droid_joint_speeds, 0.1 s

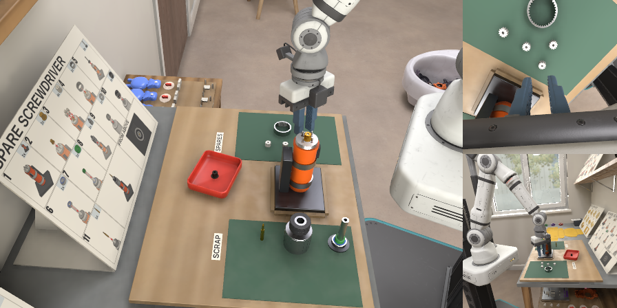R joints -24 17 133 9 34 47, 378 164 91, -9 5 -99, -51 -86 0, 21. Torso joints 450. Camera 201 911 734, 31 -65 -70, -90 -43 1

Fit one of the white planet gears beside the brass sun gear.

[-0.08, 0.26, 0.12, -0.35, -0.53, 0.05, 0.81, 0.000]
